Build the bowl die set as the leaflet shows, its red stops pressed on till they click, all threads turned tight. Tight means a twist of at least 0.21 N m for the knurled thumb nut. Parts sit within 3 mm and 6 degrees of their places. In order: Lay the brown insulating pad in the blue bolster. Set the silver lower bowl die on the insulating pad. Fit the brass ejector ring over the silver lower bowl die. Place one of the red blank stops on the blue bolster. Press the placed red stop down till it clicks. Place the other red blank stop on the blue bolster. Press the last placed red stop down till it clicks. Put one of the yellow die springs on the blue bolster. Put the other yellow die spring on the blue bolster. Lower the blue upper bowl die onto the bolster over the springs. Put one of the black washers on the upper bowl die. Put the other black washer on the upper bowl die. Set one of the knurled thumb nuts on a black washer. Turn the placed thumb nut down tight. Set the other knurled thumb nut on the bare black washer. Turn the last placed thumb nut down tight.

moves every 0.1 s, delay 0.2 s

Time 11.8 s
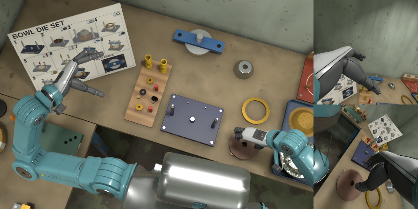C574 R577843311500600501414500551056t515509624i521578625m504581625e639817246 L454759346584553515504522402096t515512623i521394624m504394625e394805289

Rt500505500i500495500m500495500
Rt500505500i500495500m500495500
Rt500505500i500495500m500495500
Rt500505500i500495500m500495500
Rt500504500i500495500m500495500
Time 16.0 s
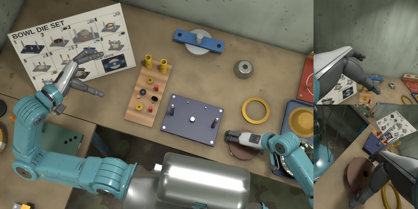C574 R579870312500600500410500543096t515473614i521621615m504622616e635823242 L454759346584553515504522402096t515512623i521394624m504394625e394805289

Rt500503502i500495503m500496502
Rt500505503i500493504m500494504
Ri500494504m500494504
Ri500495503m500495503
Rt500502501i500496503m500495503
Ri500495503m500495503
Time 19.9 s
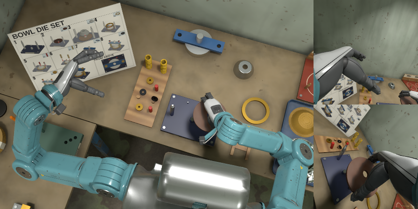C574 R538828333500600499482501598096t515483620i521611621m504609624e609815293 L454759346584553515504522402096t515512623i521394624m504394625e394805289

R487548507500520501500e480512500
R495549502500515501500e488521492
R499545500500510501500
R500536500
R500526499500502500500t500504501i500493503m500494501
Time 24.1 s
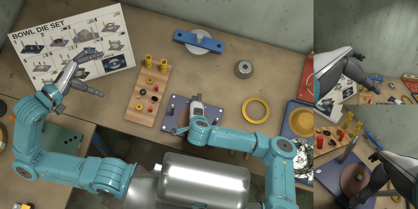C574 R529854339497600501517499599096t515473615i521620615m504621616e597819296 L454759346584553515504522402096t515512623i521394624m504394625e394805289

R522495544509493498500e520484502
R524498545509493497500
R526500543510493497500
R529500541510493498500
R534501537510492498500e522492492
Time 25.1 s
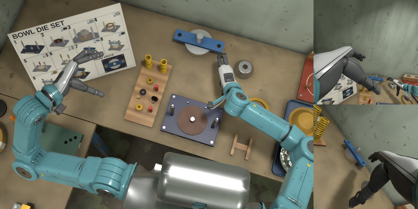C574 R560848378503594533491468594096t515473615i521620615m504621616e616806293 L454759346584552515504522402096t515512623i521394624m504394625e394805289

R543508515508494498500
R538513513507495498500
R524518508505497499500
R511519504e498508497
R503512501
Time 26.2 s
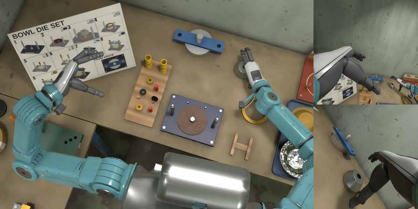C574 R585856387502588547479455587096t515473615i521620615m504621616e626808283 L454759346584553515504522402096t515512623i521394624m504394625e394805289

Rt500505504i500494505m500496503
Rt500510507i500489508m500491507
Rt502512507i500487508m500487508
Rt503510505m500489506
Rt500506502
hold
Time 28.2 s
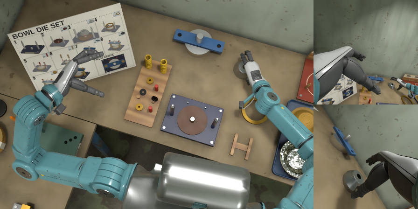C574 R584856387502588547479455587096t516488623i521606624m504607625e626808283 L454759346584553515504522402096t515512623i521394624m504394625e394805289

R501509512476500500500
R503508511476501500500e474475530
R501511509479501501500e469497522
R498520508484500502500e464510518
R499522506490499501500
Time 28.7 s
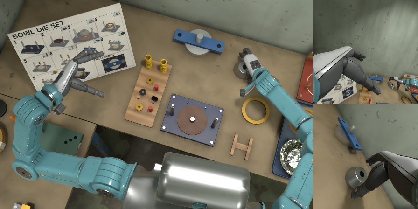C574 R585861391502599516480484597096t515488623i521606624m504607625e618795297 L454759346584553515504522402096t515512623i521394624m504394625e394805289

R500520502
R500513500
hold
R500502500
hold
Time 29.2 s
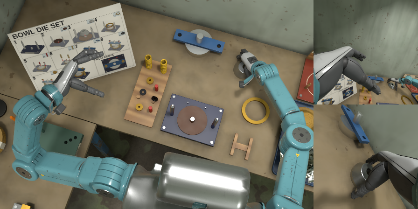C574 R585870392500600500479500598096t515488623i521606624m504606625e606800302 L454759346584553515504522402096t515512623i521394624m504394625e394805289

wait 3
Rm500501501
hold
hold
Rt500510502i500493501m500497500
Rt500511502i500491502m500496500
Ri500492501
Rt500506500i500495500m500495500
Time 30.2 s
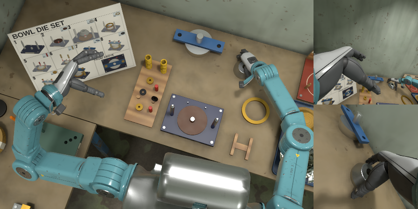C574 R585870392500600501479499598096t515489623i521604625m504606626e606800302 L454759346584553515504522402096t515512623i521394624m504394625e394805289

Rt499505500i500496500m500495500
Rt499499500i500496500m500495500
Ri500496500m500494500
Rm500494500
Ri500496500m500494501
Ri500501500m500494501
Ri500501500m500494501
hold
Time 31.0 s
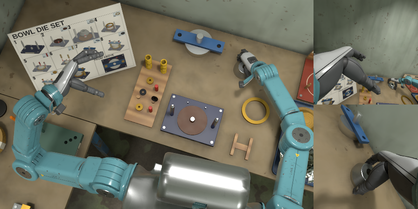C574 R584870393500600501479499598084t515496624i521592625m504598625e606800302 L454759346584553515504522402096t515512623i521394624m504394625e394805289

Rm500495500
R501502499m500495500
Rm500495500
Rm500495500
Rm500495500
Rm500495500
Rm500495500
Rt500501500m500499500
Rt501523501i499486500m500493500
Rt502544497i499472499m500486499
Rt504556490i499464495m500480497
hold
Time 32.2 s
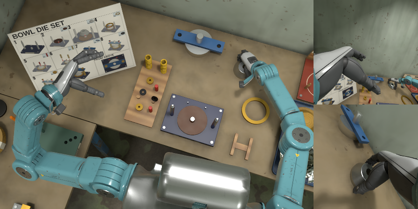C574 R585870393500600501479499598077t515499625i521591625m504591625e606800302 L454759346584553515504522402096t515512623i521394624m504394625e394805289

Rt504555489i499464495m501479497
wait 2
R499495498
R497488497
R492478493
R486469488
R479462481
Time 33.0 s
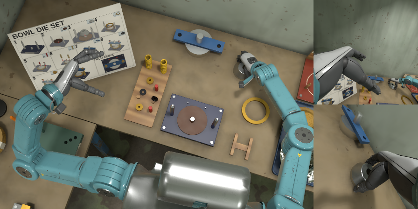C574 R584869391501600500479501598074t515501625i522590626m504590625e607799302 L454759347584553515504521402096t515512623i521394624m504394625e394805289

R474462476
R470466471e516481496
R467472467499500501500e512484496
R465478466e507489498
R464483465e502494500
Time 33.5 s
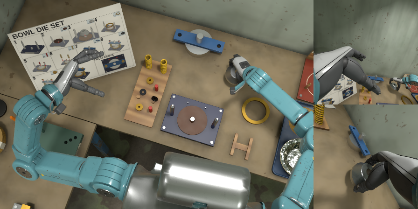C574 R571853379501600500479500598074t515501625i522590626m504590625e618790298 L454759346584553515504522402096t515512623i521394624m504394625e394805289

R463490464e498498502
R462494463e494501504
R462498463e490504506
R462500463e487506507
R463503464e483508508
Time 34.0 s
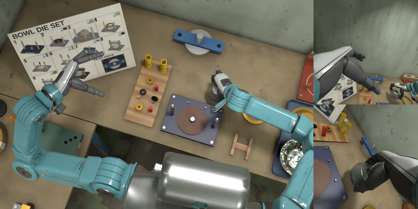C574 R552848360500600500480500598074t515501625i522590626m504590625e619788298 L454759346584553515504521402096t515512623i521394624m504394625e394805289

R464506465e480510509
R468507469e480511508
R473508473499500500500e481512507
R482509481e485510504
R488510487e490509502
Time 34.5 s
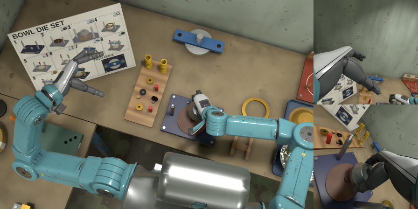C574 R533852343500600500480500598074t515501625i522590626m504590625e611793302 L454759346584553515504521402096t515512623i521394624m504394625e394805289

R494504494e494504501
Re498500501
hold
R500497500
hold
hold
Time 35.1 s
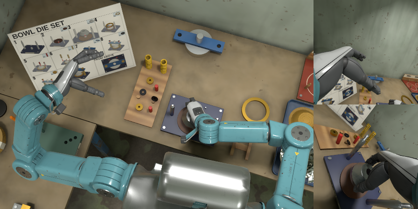C574 R528856338500600499480501598074t515501625i522590626m504590625e606797303 L454759346584553515504522402096t515512623i521394624m504394625e394805289

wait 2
R501499499501501500500
R501503499
R501505499
R501505499
R500504500
R500504500
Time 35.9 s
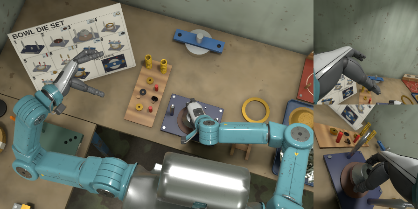C574 R529859338500600500480500598074t515501625i522590626m504590625e606799302 L454759346584553515504522402096t515512623i521394624m504394625e394805289

R500504500e498501500
R500504499e499501500
R500501499e499500500
Re499499500
R500498500
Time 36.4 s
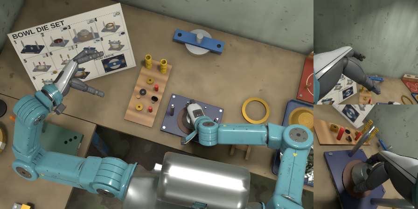C574 R529863338500600500481500598074t515501625i522590626m504590625e606801302 L454759346584553515504522402096t515512623i521394624m504394625e394805289

hold
R500501500t502542495i498472498m501484498
Rt500514501i499490501m500494500
Rt500499500i500501500m500501500
Rt500499500i500501500m500501500
Rt500499500i500502500m500502500
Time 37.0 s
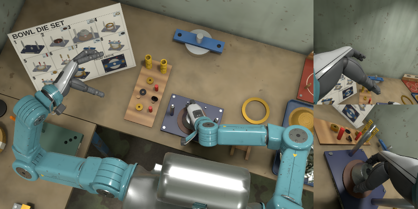C574 R529863338500600501481499598076t515500625i522591626m504590625e606801301 L454759346584553515504522402096t515512623i521394624m504394625e394805289

Rt500499500i500502500m500503500
Rt500496500i500507500m500507500
Rt500494499m500511500
Ri499505499m500511500
Rt500499500m500510500
Rt500501500
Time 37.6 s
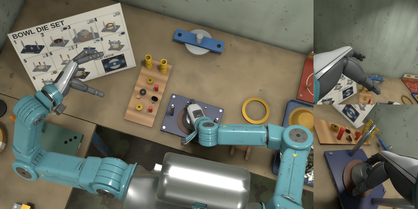C574 R529863338500600500481500598091t515493624i522599626m504598625e606801301 L454759346584553515504522402096t515512623i521394624m504394625e394805289

hold
Ri500501500m500497500
Rm500495500
hold
R500499500
R500493500m500496500
R500486500
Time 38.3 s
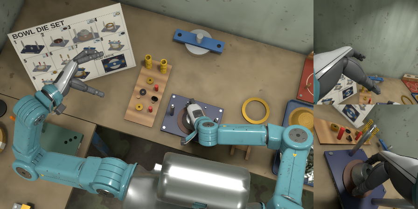C574 R529863338500600500480500598093t515494624i521601625m504603625e606801301 L454759346584553515504522402096t515512623i521394624m504394625e394805289

R500479500m500499500
R500475499e502483505
R500475500
R500480500m500501500
R500488500
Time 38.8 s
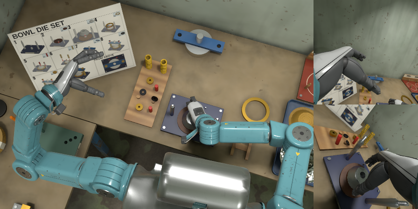C574 R529852337500600500480500598092t515494624i521601625m504600625e607795303 L454759346584553515504522402096t515512623i521394624m504394625e394805289

R500496500
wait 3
Rt500499500i500501500
Rt500497500i501502500m501502500
Rt500496499i502504499m502504500
Rt500496499i502504499m502505500
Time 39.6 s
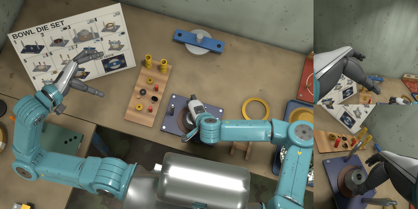C574 R529849338500600500480500598093t515493624i521601625m504601625e607793304 L454759346584553515504522402096t515512623i521394624m504394625e394805289

Rt500497499m502504500
hold
hold
hold
hold
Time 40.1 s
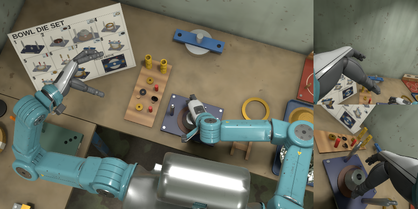C574 R529849338500600500480500598096t515488623i523606624m507606625e607793304 L454759346584553515504522402096t515512623i521394624m504394625e394805289

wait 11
R506490502500500499500t500510501i500491501m500495500
R512478505501500498500t500515501i500485501m500489500
R518468507501500496500t500516501i500485501m500488500
R520462507501499495500t500513500i500487500m500488500e512470499
R523459509502500493500t500513500i500487500m500488500e512466498
R526459510502500492500t500514500i500488500m500488500e512467496
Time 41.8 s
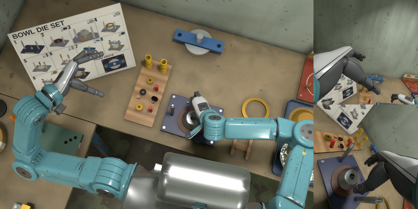C574 R533841339503600501480500598079t515501624i523592625m507597625e610788303 L454759346584553515504522402096t515512623i521394624m504394625e394805289

R531463512501500491500t500513500i500488500m500488500
R536470514502500491500t500509500i500495500m500488500
R541481516502500491500t500502500i500495500m500490500
R544493516502500492500t500502500m500495500
R543509516502500492500t500502500
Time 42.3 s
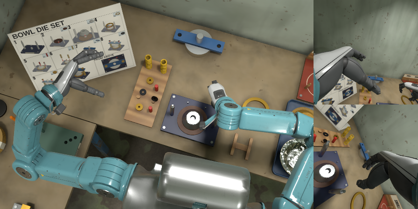C574 R549821345517598504480499598043t515519624i523575625m507579625e618772300 L454759346584552515504522402096t515512623i521394624m504394625e394805289

R540521515502500491500t501517497i500492499m500493498
R534532513502500491500t500501500i500499500m500499500e510511492
R529540511502500491500t501512498i500493499m500493499e506515495
R524544509502500492500t499493501i500503500m500502501e503520497
R521546508502499492500m500502501e500522499
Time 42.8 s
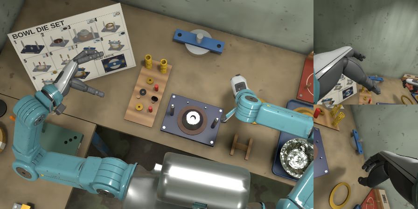C574 R572827353532594508480499598026t516529623i523569625m507570624e627774293 L454759346584553515504522402096t515512623i521394624m504394625e394805289

R518543507502499493500t499492501
R516539506502500494500
R514531505
R510523504
R506512502
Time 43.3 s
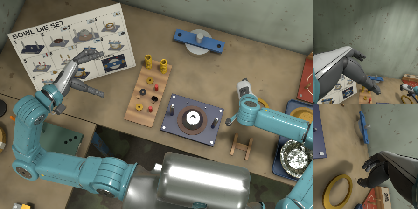C574 R583850358545589511479499598035t515522624i523572625m507572625e627785292 L454759346584553515504522402096t515512623i521394624m504394625e394805289

hold
R500500500500500499500
hold
hold
hold
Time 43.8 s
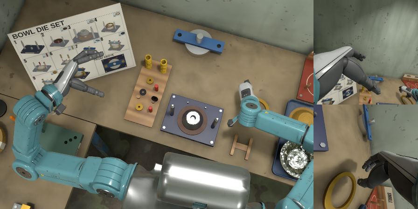C574 R586856359546588511479499598036t515522624i523572625m507572626e627789291 L454759346584553515504522402096t515512623i521394624m504394625e394805289

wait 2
R504505501498500509500
R509512502496500518500e516501484
R512516502494500523500
R511516503494500525500
R510517503495500523500
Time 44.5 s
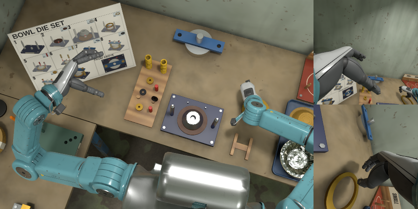C574 R588859359535593508479499598036t515522624i523572625m507572626e630789288 L454759346584552515504522402096t515512623i521394624m504394625e394805289

R510519502496500519500
R506518502498500511500
R503515501
R500508500
R500503500500500500500
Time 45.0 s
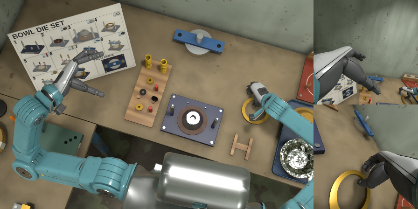C574 R591868360500600500480500598036t515522624i523572625m507572626e636792281 L454759346584553515504522402096t515512623i521394624m504394625e394805289

hold
hold
Rt500505500i500497500m500495500
hold
Ri500497500m500495500
